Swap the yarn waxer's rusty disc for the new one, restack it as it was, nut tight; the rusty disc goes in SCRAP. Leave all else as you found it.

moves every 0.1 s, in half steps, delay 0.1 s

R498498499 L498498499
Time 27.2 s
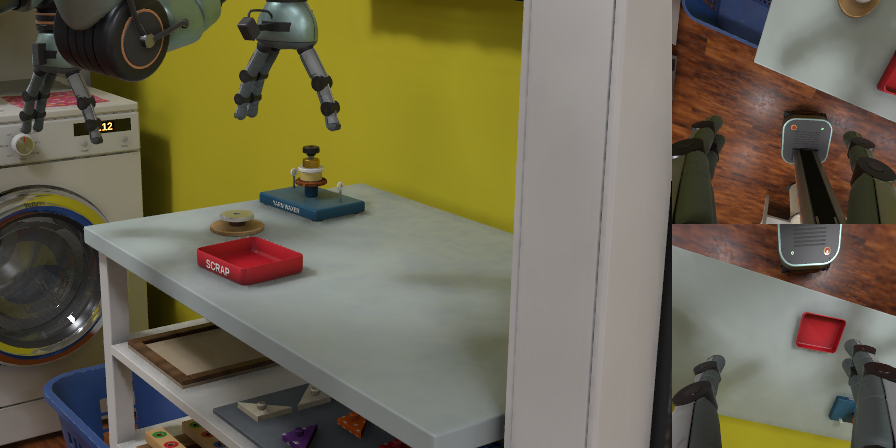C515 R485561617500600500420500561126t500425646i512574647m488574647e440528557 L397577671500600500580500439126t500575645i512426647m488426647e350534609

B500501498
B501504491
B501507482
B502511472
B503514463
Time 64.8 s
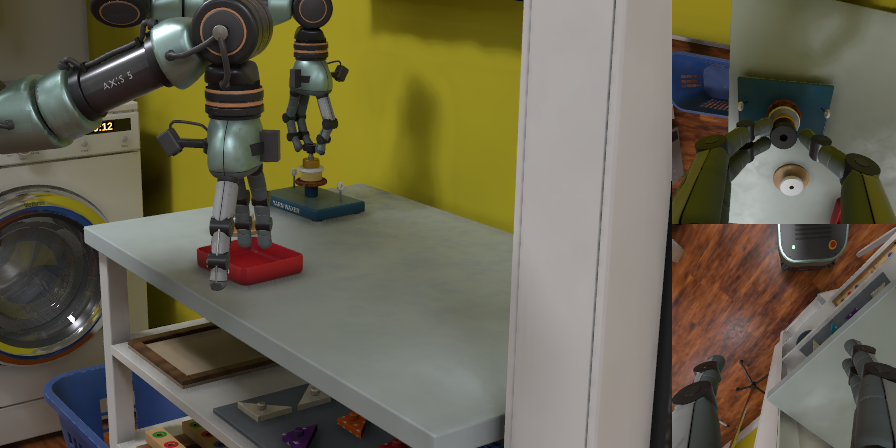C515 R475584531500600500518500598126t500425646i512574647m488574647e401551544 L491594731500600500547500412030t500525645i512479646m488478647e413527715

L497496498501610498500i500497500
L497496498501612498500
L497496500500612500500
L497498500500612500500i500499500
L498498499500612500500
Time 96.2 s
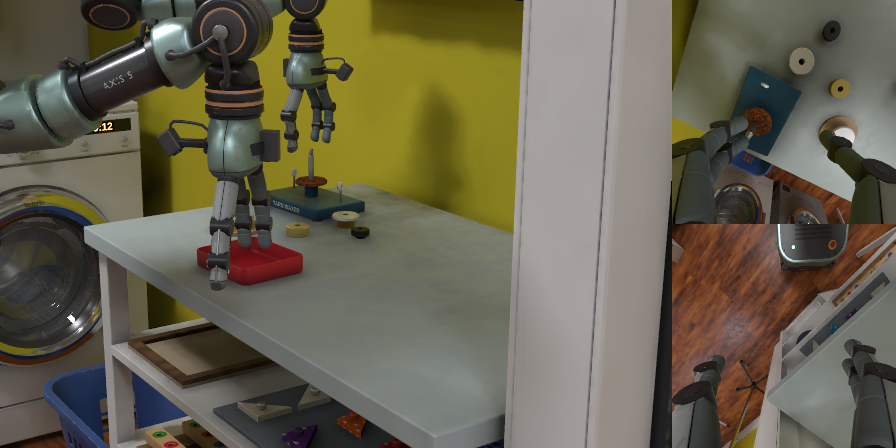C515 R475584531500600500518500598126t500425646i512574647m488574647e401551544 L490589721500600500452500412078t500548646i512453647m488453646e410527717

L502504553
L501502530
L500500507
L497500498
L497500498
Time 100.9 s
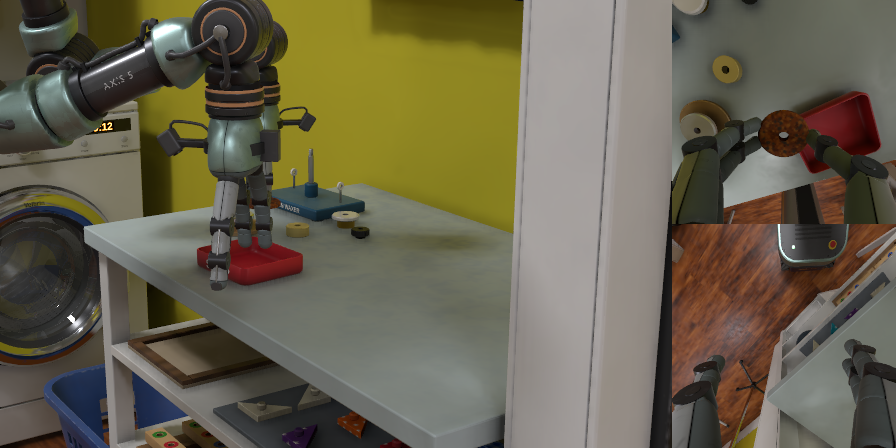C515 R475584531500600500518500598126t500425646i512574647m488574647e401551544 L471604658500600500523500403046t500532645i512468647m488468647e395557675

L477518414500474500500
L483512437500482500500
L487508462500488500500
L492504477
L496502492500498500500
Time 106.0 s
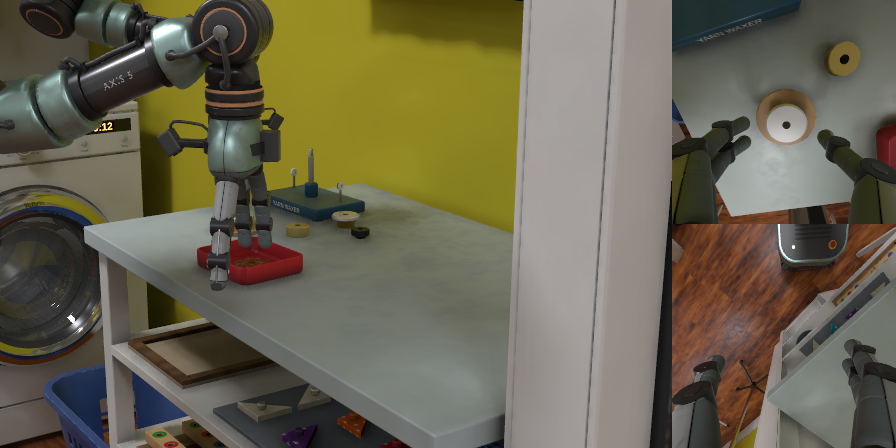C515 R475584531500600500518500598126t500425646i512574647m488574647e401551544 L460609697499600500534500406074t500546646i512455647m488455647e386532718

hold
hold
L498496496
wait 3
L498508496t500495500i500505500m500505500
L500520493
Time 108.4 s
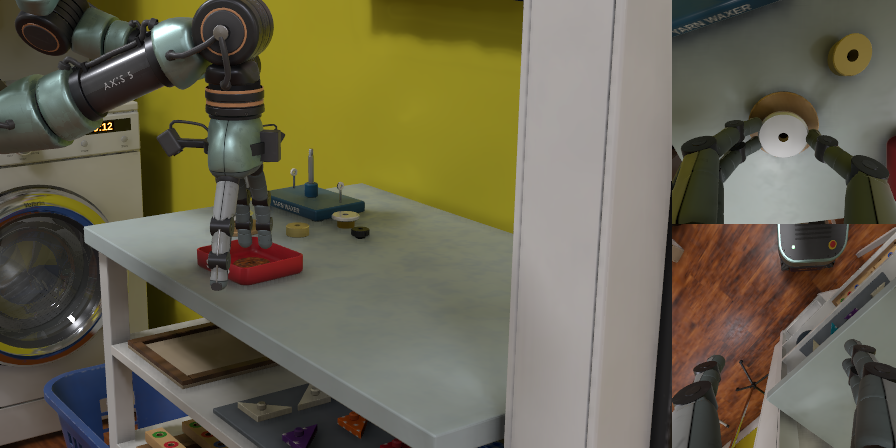C515 R475584531500600500518500598126t500425646i512574647m488574647e401551544 L461613696499600500534500406046t500532645i512469646m488469647e386536715

L523456526500518500500
L540452545500526500500
L549448559500534500500
L558444567500540500500
L557442569500540500500
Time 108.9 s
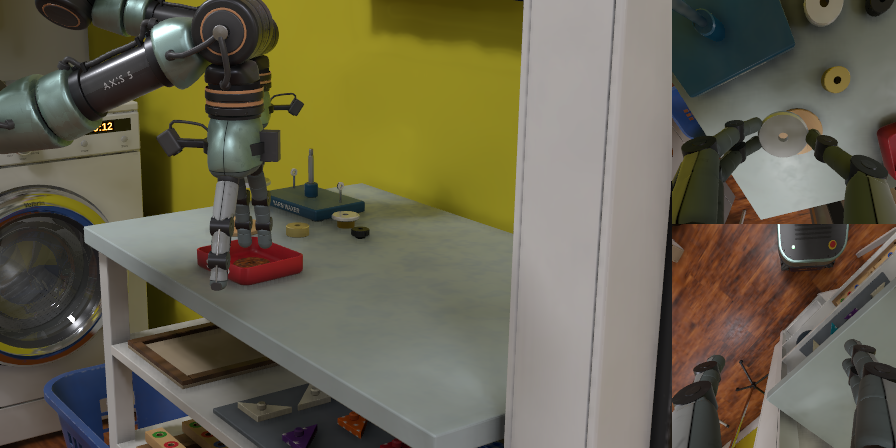C515 R475584531500600500518500598126t500425646i512574647m488574647e401551544 L471600707499600500511500401046t500532645i512469646m488469647e395526722

L555442568500540497500
L551450560501536498500
L544468553501532498500
L536488542500528500500
L533504540500524500500
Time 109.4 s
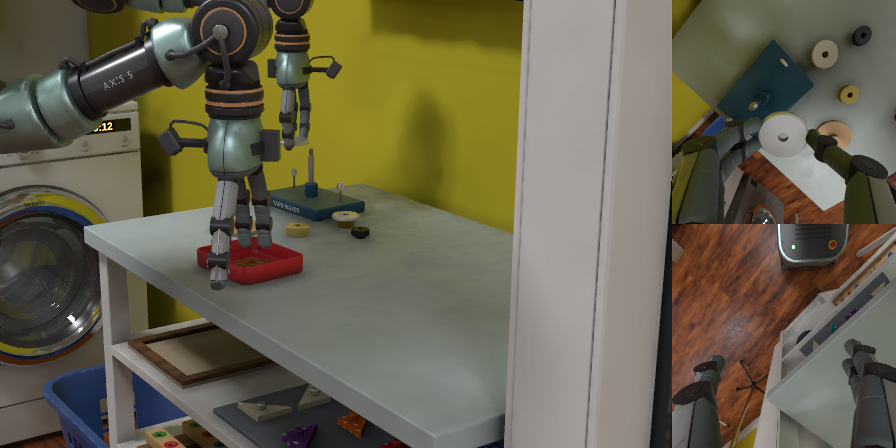C515 R475584531500600500518500598126t500425646i512574647m488574647e401551544 L486589725499600499475499403046t500532645i512469646m488469647e407524721

L531512536501522498500
L517510521503514500500
L504504505
L497500498
hold
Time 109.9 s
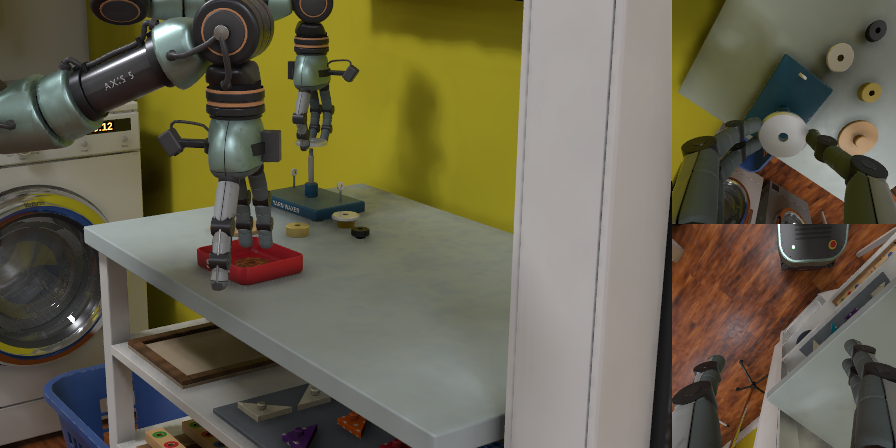C515 R476584531500600500518500598126t500425646i512574647m488574647e401551544 L491592730499600500465500406046t500532645i512469646m488469647e412526716

hold
hold
hold
L497500500
L496502499
L497506498
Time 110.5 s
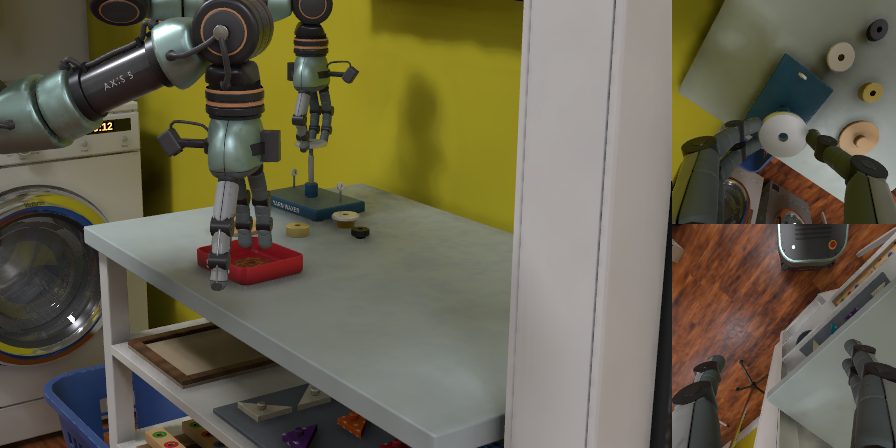C515 R475584531500600500518500598126t500425646i512574647m488574647e401551544 L490593731499600500466500406046t500532645i512469646m488469647e412527716

L497510498
L498512499
L498514499
L497512498
L497510498
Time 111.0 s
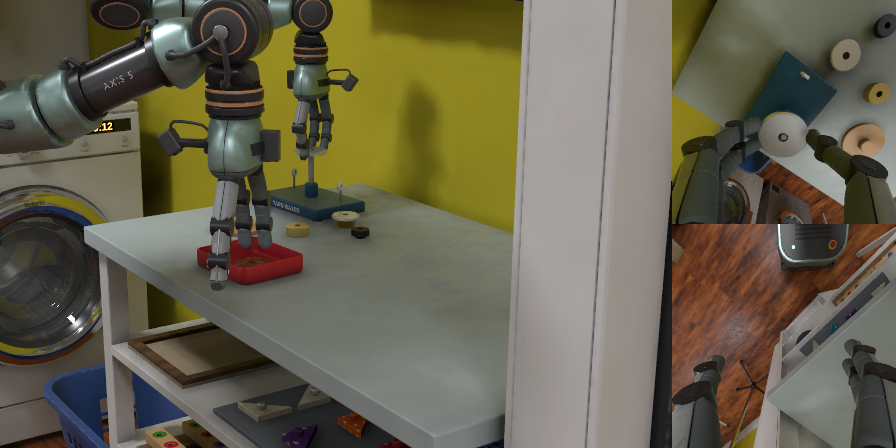C515 R475584531500600500518500598126t500425646i512574647m488574647e401551544 L490597731499600500465500406046t500532645i512469646m488469647e413529714

hold
hold
hold
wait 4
L496506499
L496518499
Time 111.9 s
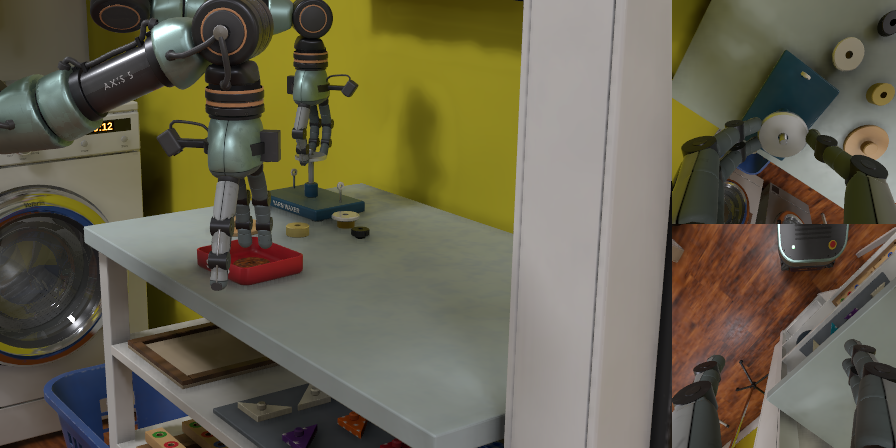C515 R475584531500600500518500598126t500425646i512574647m488574647e401551544 L490598731500600500465500406046t500532645i512469646m488469647e413529714

L496532499
L496538499
L496534499
L497526498
L496516499
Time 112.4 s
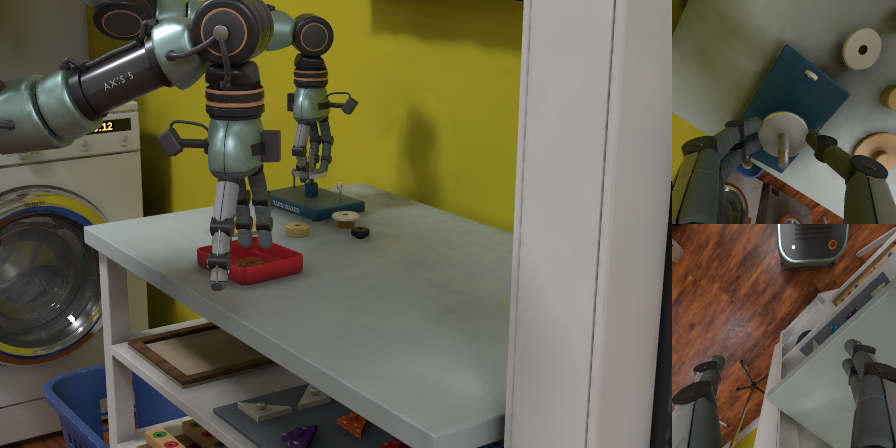C515 R476584531500600500518500598126t500425646i512574647m488574647e401551544 L490608731499600500466500406046t500532645i512469646m488469647e415532709

L496506499
hold
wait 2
Lt500493498i500505499m500506498
Lt500500499i500501500m500501500
Lt500501500i500498500m500498500
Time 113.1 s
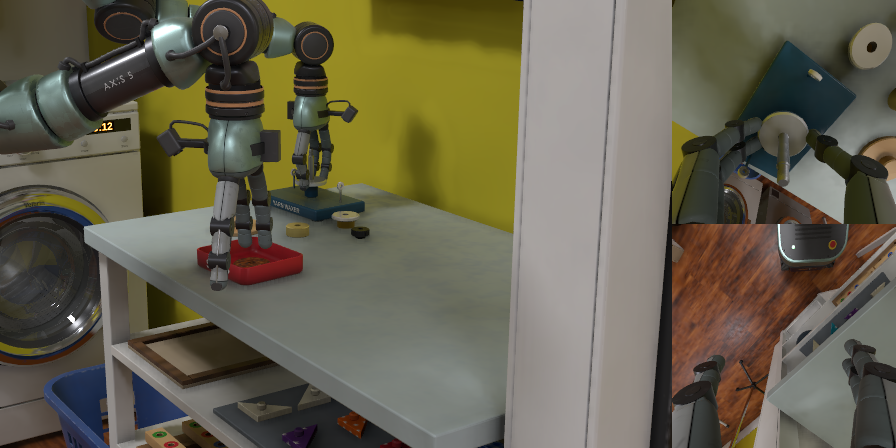C515 R475584531500600500518500598126t500425646i512574647m488574647e401551544 L490609731500600500465500406047t500533645i512468646m488469647e416533709

Lt500502500i500497500m500497500
Lt500503500i500496500m500496500
L498494499
L498474499
L500450497
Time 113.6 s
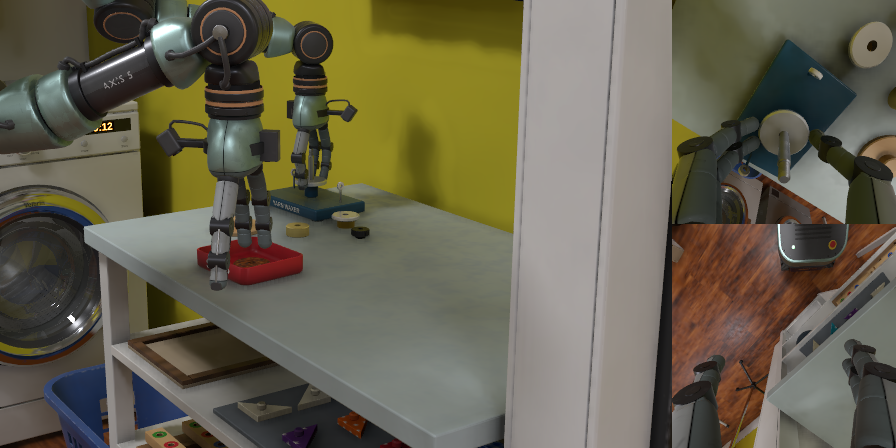C515 R475584531500600500518500598126t500425646i512574647m488574647e401551544 L490606731499600500465500406055t500536645i512464647m488465647e415532710

L497428498
L495420497
L495432489
L497454481
L494472459
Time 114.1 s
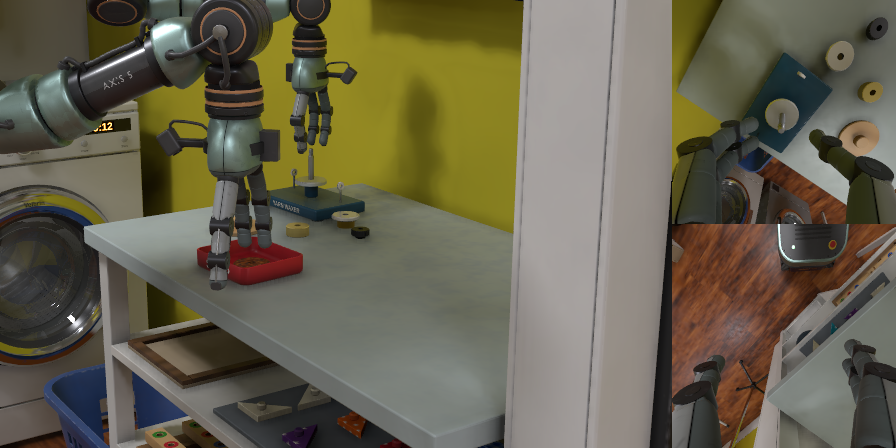C515 R475584531500600500518500598126t500425646i512574647m488574647e401551544 L490590728500600501466500406055t500537645i512464647m488465647e411526717

L491482443
L492492445
L491504450
L491526443
L490544430
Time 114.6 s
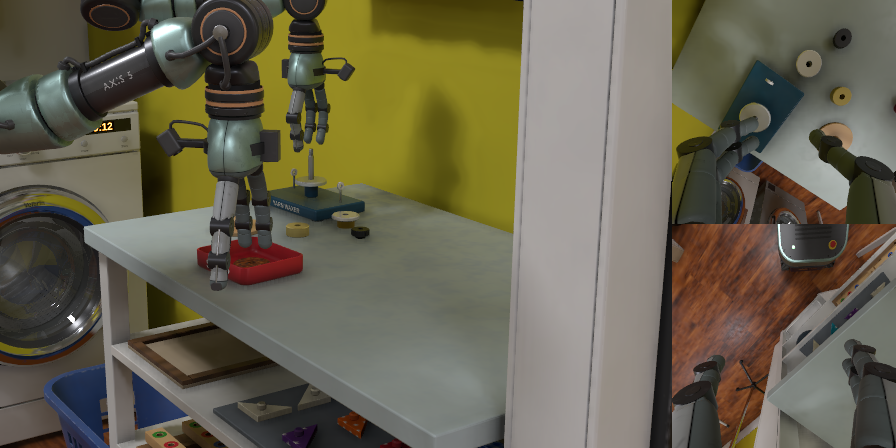C515 R475584531500600500518500598126t500425646i512574647m488574647e401551544 L488591714500600501466500406055t500537645i512464647m488465647e409531714

L488556419
L490558417
L490560417
L489554422
L491538443
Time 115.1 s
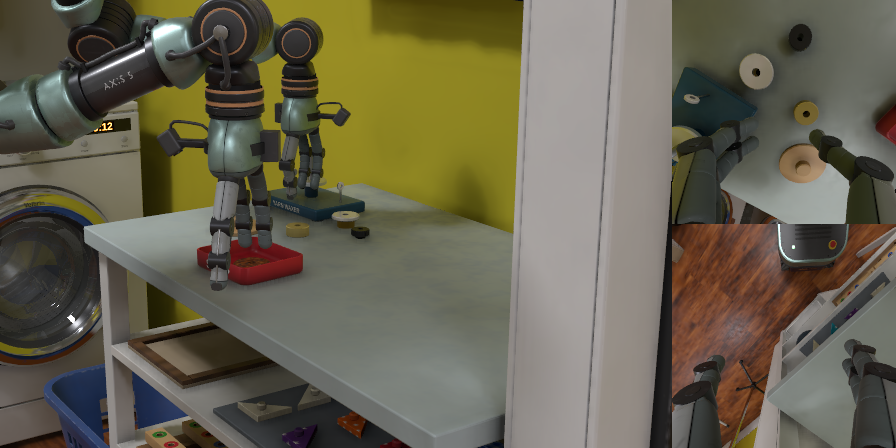C515 R475584531500600500518500598126t500425646i512574647m488574647e401551544 L486608693499600500465500406055t500537645i512464647m488465647e407545698

L495524465
L497514483
L496506495
hold
hold
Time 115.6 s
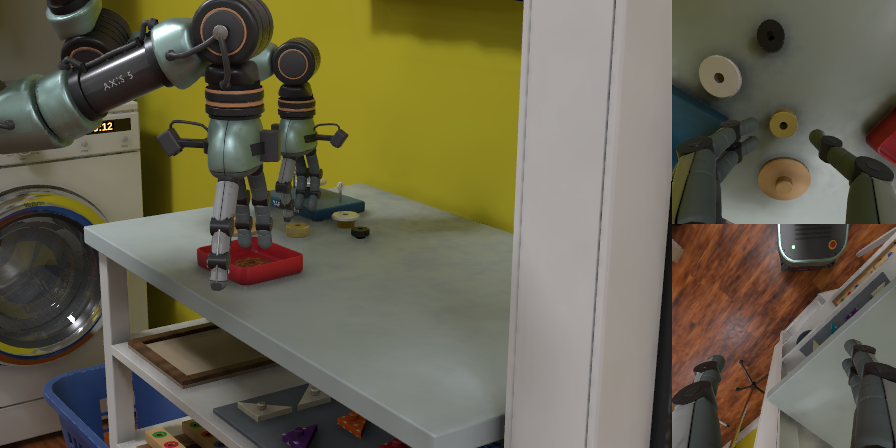C515 R475584531500600500518500598126t500425646i512574647m488574647e401551544 L486612688500600500465500406055t500537645i512464647m488465647e406548694

L498498499
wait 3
L498508499t500495500i500505500m500505500
L498518499
L498526499t500495500i500505500m500505500
L500526497t500495500i500505500m500505500
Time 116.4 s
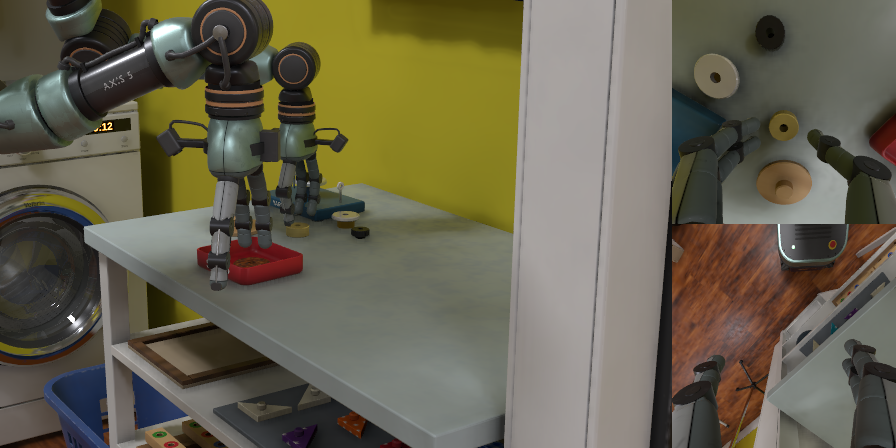C515 R475584531500600500518500598126t500425646i512574647m488574647e401551544 L486615688499600500466500406048t500533645i512468647m488468647e407549692

L498518496t500495500i500505500m500505500
L498510499t500495500i500505500m500505500
Lt500495500i500505500m500505500
Lt500495500i500505500m500505500
Lt500495500i500505500m500505500
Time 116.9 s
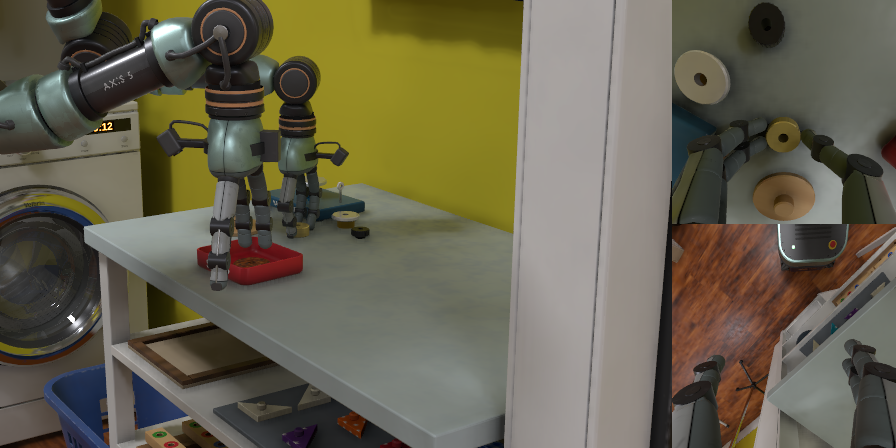C515 R475584531500600500518500598126t500425646i512574647m488574647e401551544 L486619688500600500465500406033t500525645i512475647m488475647e407549691

Lt500501500i500505500m500501500
Lt500501500i500505500
Lt500495499i500502499m500504499
Lt500488497i500504498m500508498
Lt500489497m500507498
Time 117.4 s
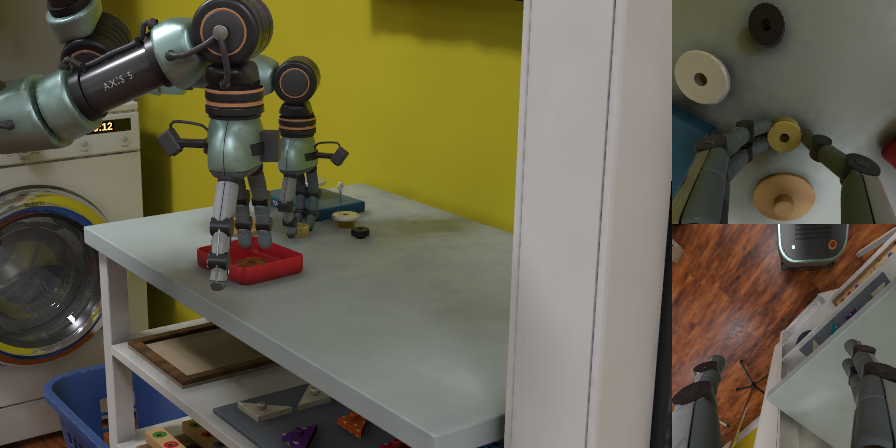C515 R475584531500600500518500598126t500425646i512574647m488574647e401551544 L486619688500600500465500406030t500524646i512478646m488477647e407549691

Lt500490497i500506498m500508498
Li500507498m500509497
Lt500490496
L498500499
Lt500489496
Lt500489497i500507498m500510498
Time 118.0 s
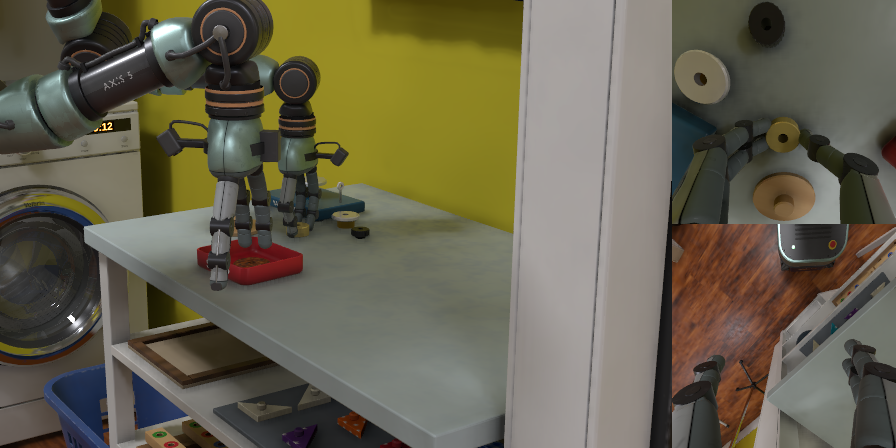C515 R475584531500600500518500598126t500425646i512574647m488574647e401551544 L486619688500600500465500406028t500523645i512478646m488477646e407549691

hold
hold
L498478499t500488496i500508498m500510497
L498458503m500511497
L499452519
L502454536t500487496
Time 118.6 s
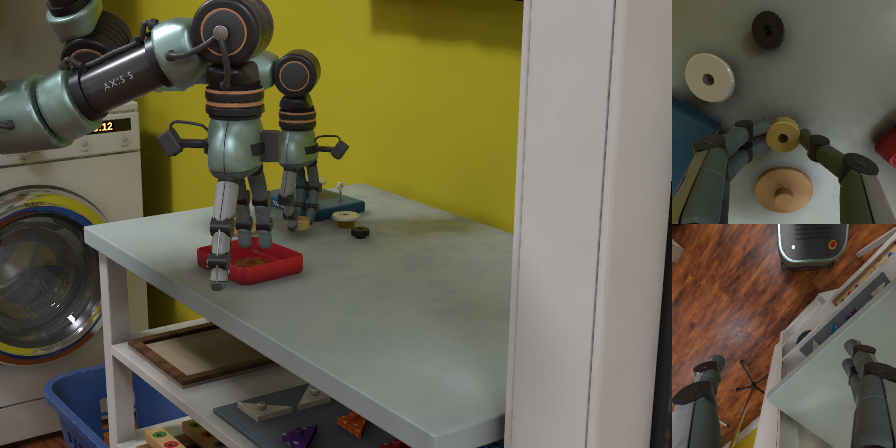C515 R475584531500600500518500598126t500425646i512574647m488574647e401551544 L486614689500600500465500406028t500523645i512479646m488477647e407547694

L504450557i500509498
L507444573
L509438582i500509497m500512496
L508436583t500486495
L506438582
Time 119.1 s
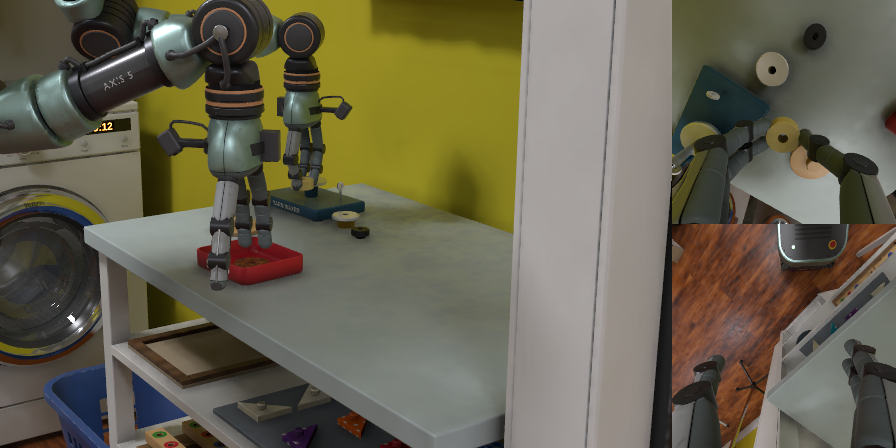C515 R475584531500600500518500598126t500425646i512574647m488574647e401551544 L488599707500600500465500406028t500523645i512479646m488477647e409535710

L506444575
L506458565
L504474554
L503492548
L502504546
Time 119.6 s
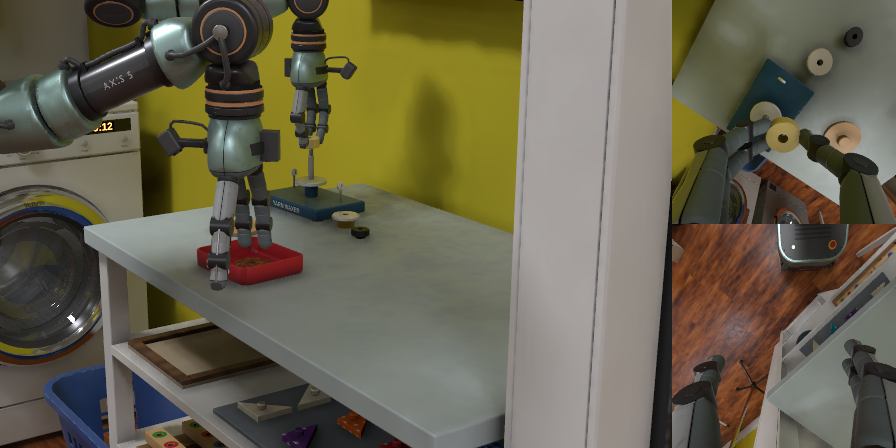C515 R475584531500600500518500598126t500425646i512574647m488574647e401551544 L490589726500600500465500406028t500523645i512479646m488477647e411526717

L499506529
L499504509
hold
hold
hold
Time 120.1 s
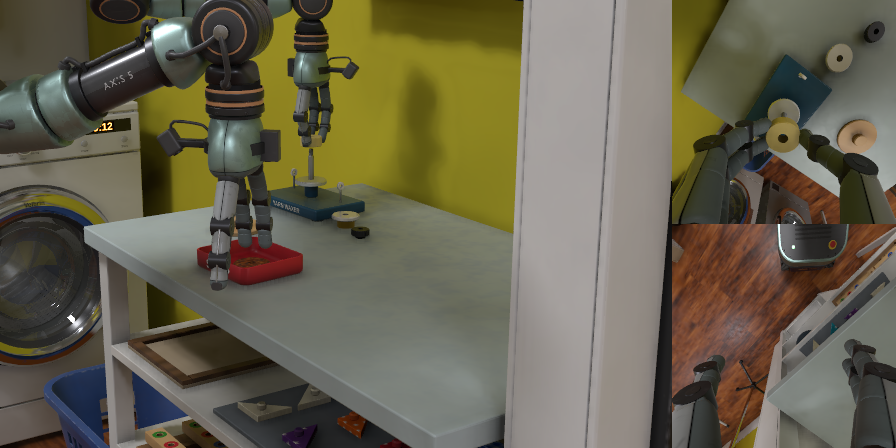C515 R475584531500600500518500598126t500425646i512574647m488574647e401551544 L491590731500600500465500406028t500523645i512479646m488477647e412526717

L497498498
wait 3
L497498498
L495502497
L495506497
L497510498
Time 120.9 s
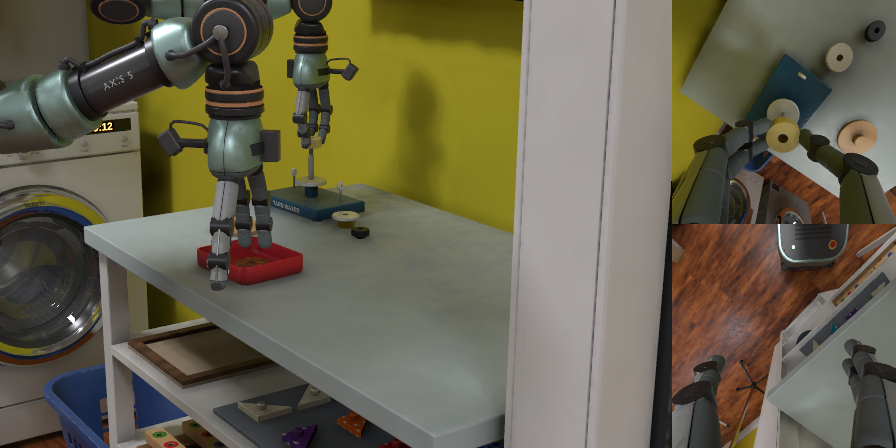C515 R475584531500600500518500598126t500425646i512574647m488574647e401551544 L490592730500600500465500406028t500523645i512479646m488477647e412526717

L498514499
L498516499
L498514499
L497510498
hold
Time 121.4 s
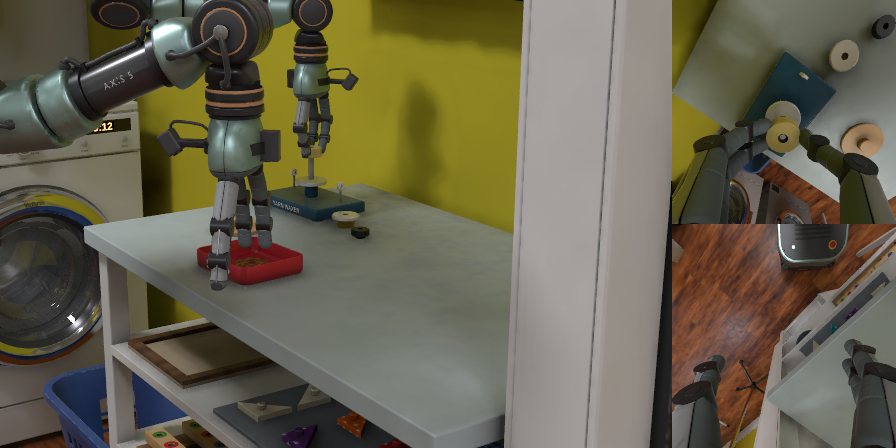C515 R475584531500600500518500598126t500425646i512574647m488574647e401551544 L490596730500600500465500406028t500523645i512479646m488477646e413528715

hold
hold
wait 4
L496508499
L496520499
L497532498
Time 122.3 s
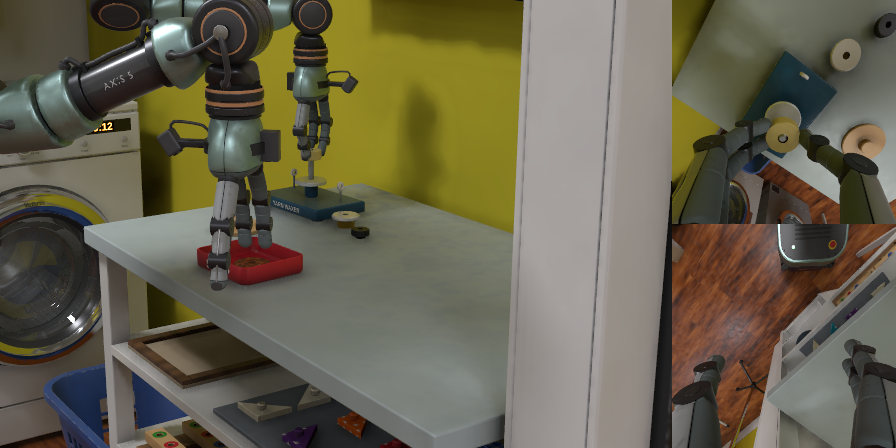C515 R475584531500600500518500598126t500425646i512574647m488574647e401551544 L490598730500600500465500406028t500523645i512479646m488477646e413529714

L497536498
L497528498
L496516499
L497506498
L497502498
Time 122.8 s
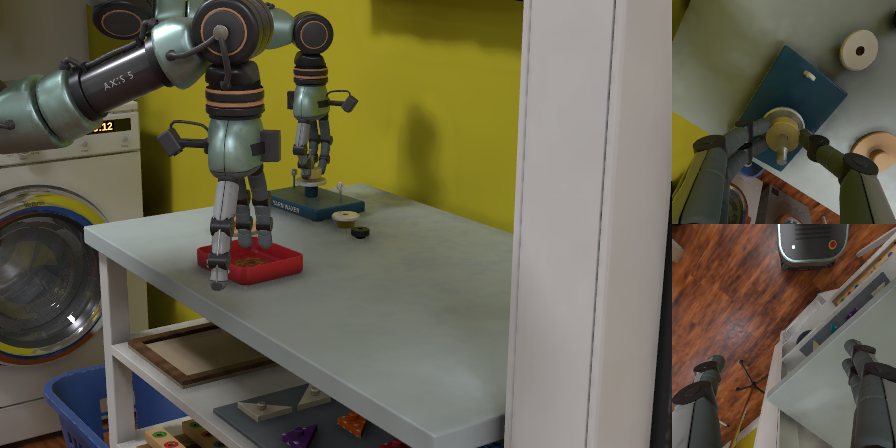C515 R475584531500600500518500598126t500425646i512574647m488574647e401551544 L490605730500600500465500406028t500522645i512478646m488477646e414532711

hold
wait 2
Lt500493498i500505499m500507498
Lt500501500i500501500m500501500
Lt500502500i500499500m500499500
Lt500503500i500497500m500497500
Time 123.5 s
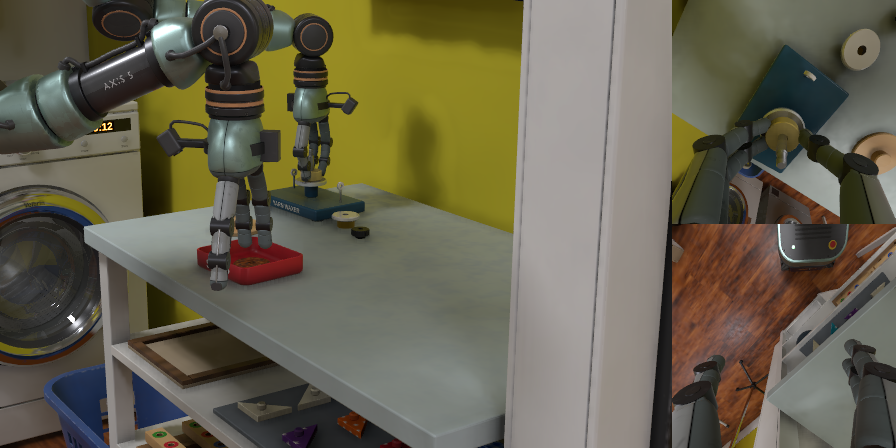C515 R475584531500600500518500598126t500425646i512574647m488574647e401551544 L490606730500600500465500406030t500524645i512478646m488476647e415532710

Lt500503500i500496500m500496500
L497494498t500508500i500491500m500492500
L497474498t500514500i500485500m500487500
L498450499
L498436499t500508500
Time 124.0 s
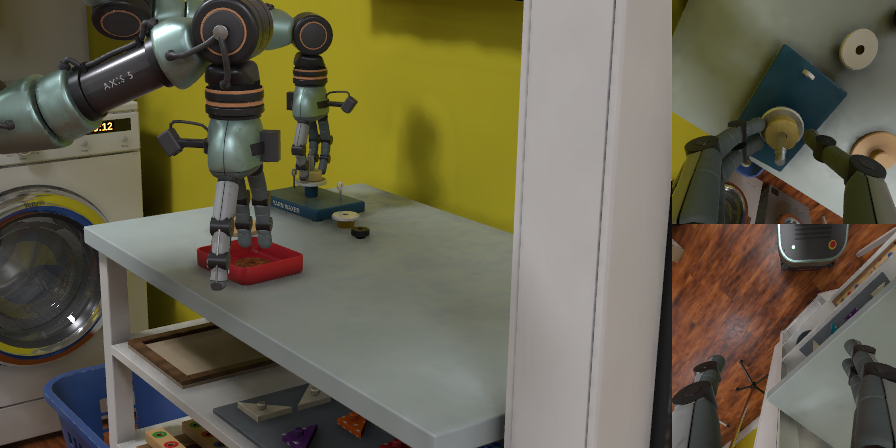C515 R475584531500600500518500598126t500425646i512574647m488574647e401551544 L490602730500600500465500406052t500535645i512466647m488466647e413530713

L500432497
L502450487500504500500t500502500
L508474474500508500500
L522494452498514499500
L533510432500518500500
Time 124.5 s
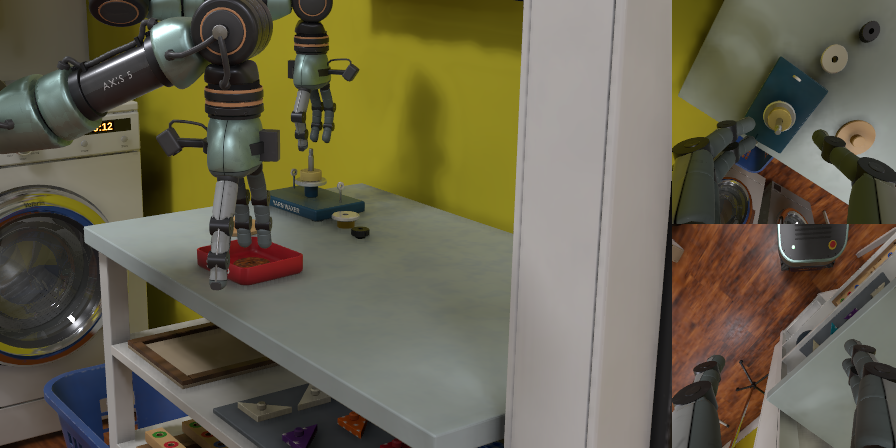C515 R475584531500600500518500598126t500425646i512574647m488574647e401551544 L493591725500600500460500408063t500540645i512461646m488461647e414528714

L536528420500522500500
L538542417500524500500
L534554424500522500500
L530560433500518500500
L522554452501514498500
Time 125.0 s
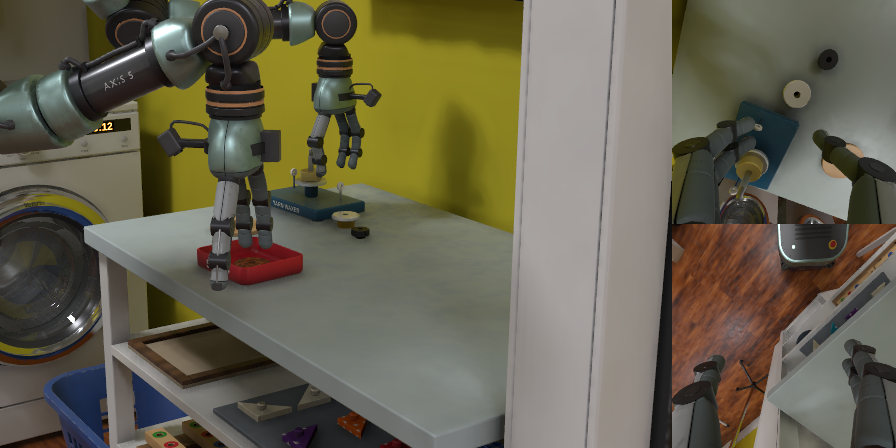C515 R476584531500600500518500598126t500425646i512574647m488574647e401551544 L502602706499600500444499417063t500541645i512461646m488461647e424538695

L512540469501510498500
L503522485
L499508494
hold
L497498500
